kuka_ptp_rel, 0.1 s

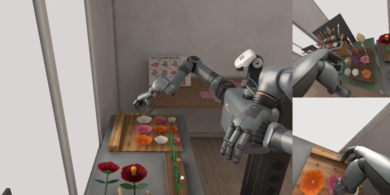R joints 96 82 -87 127 68 -80 93, 569 -210 229, -1 0 -100, 91 -41 0, 28, tips 18 16 109, 27 78 110, 6 44 75, -13 40 67. L joints 106 135 -58 103 -84 107 -155, 300 479 472, 1 0 -100, -82 -58 -1, 96, tips 17 13 122, 29 -106 123, 6 -107 125, -18 -107 121. Torso joints 583. Base. Camera 594 1067 910, -3 -91 -42, -100 4 -1

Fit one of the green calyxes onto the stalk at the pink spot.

R: PTP_REL {A1 -0.06, A2 2.38, A3 -2.34, A4 0.31, A5 -1.01, A6 1.58, A7 0.12}
R: GRIP(28.9)
R: SET_thumb({thumb_x 0.1, thumb_y 1.4, thumb_z 0.2})
R: SET_index({index_x 0.0, index_y -1.9, index_z 0.5})
R: SET_middle({middle_x 0.0, middle_y 0.0, middle_z -1.6})
R: SET_ring({ring_x 0.0, ring_y 0.0, ring_z -1.6})
